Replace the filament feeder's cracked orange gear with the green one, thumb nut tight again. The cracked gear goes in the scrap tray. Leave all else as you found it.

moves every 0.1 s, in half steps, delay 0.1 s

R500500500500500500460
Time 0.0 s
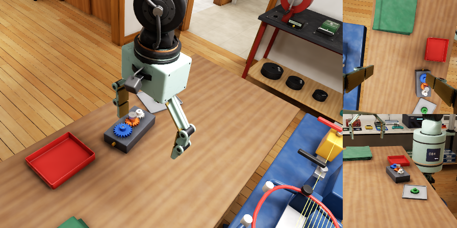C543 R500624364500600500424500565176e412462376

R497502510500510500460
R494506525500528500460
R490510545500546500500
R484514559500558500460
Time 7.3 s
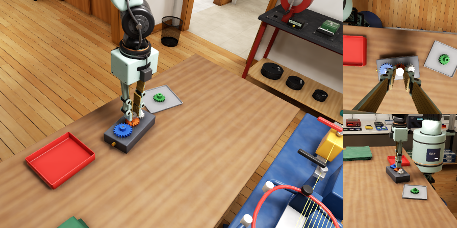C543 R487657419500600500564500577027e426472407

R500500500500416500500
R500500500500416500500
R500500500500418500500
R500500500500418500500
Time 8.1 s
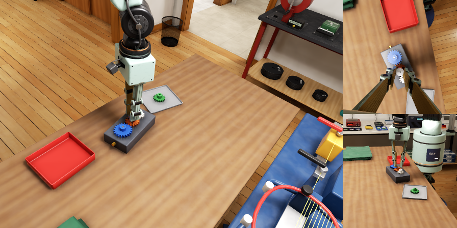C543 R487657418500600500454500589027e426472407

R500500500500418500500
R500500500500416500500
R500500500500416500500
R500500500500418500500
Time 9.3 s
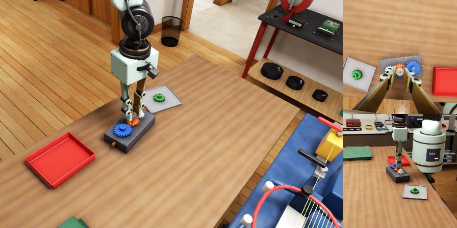C543 R487657418500600500429500430027e426472407

R500500500500418500500
R500500500500422500500
R500500500500452500500
R500500500500484500500
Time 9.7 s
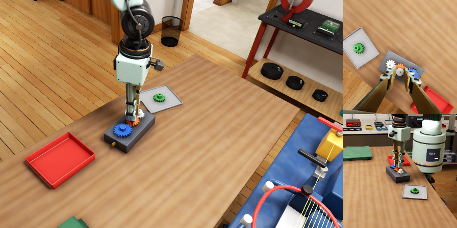C543 R487657418500600500482500402027e426472407

hold
hold
R500500500500500500511
hold
hold
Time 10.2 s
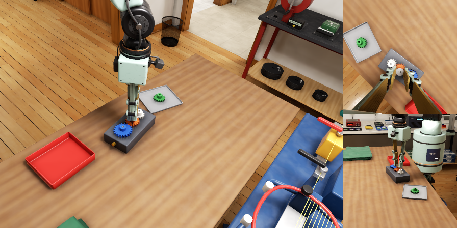C543 R487657418500600500496500400027e426472407

hold
R500500500500518500500
R500500500500550500500
R500500500500574500500
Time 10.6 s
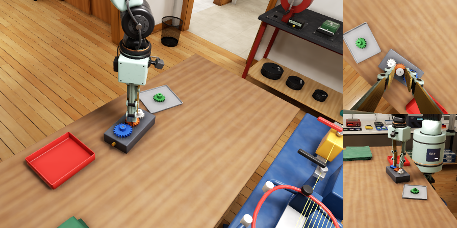C543 R487657418500600500495500400038e426472407

R500500500500582500500
R500500500500582500500
R500500500500582500500
R500500500500582500500
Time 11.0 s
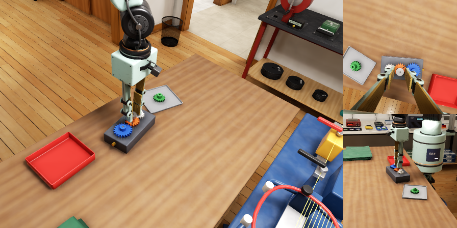C543 R487657418500600500438500422038e426472407

R500500500500582500500
R500500500500582500500
R500500500500582500500
R500500500500580500500
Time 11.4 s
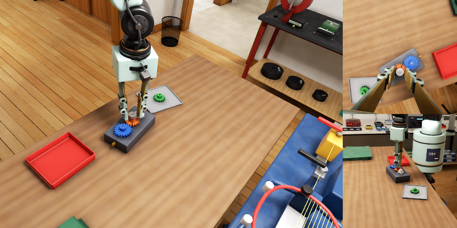C543 R487657418500600500404500472038e426472407

R500500500500580500500
R500500500500582502500
R500500500500582502500
R500500500500582500500
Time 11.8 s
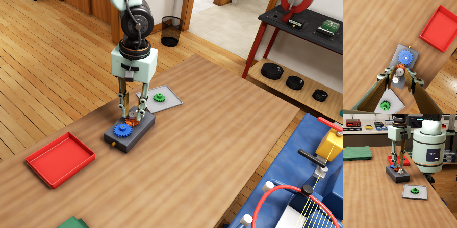C543 R487657418500600500405500533038e426472407

R498500500500582500500
R500500500500580500500
R500500500500580500500
R500500502500582500500
